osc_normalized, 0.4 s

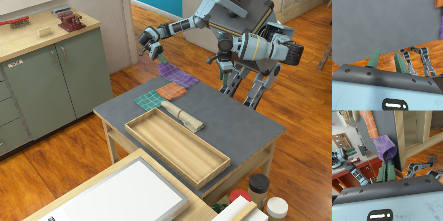R 517 -197 902, 0 88 -48, 0 -48 -88, 3. L 522 267 990, 0 0 -100, -51 -86 0, 40. Base. Camera 1586 1162 1890, -48 -62 -62, -76 65 -6

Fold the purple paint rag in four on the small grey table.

[-0.001, 0.106, 0.147, -0.390, 0.002, -0.001, 0.90, 0.000, 0.000, 0.000, 0.000, 0.000, 0.000, 0.27, 0.000, 0.000, 0.000]
